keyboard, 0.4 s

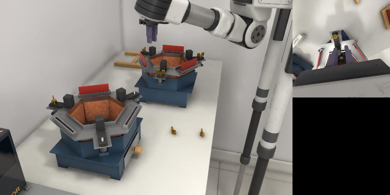R 23 369 1152, -1 100 0, 66 1 75, 22. Base. Camera 1369, 0 50 87, 100 0 0

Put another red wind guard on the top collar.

> d60 f36 w84 q9
